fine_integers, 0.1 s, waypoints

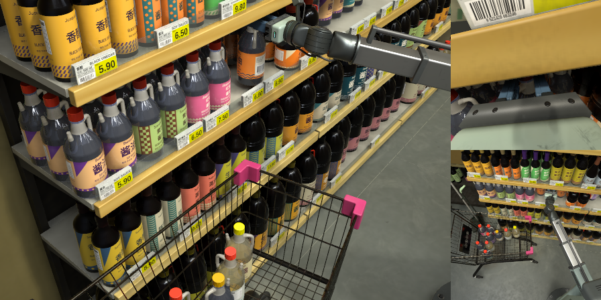R 385 922 1155, 71 70 1, 70 -71 0, 32. Camera -976 1123 1708, 80 -7 -60, -8 -100 0
38471,92163,115543,-17525,-7197,-17726,3156

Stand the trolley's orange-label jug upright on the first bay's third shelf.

38619,92302,114042,-17621,-7224,-17640,54
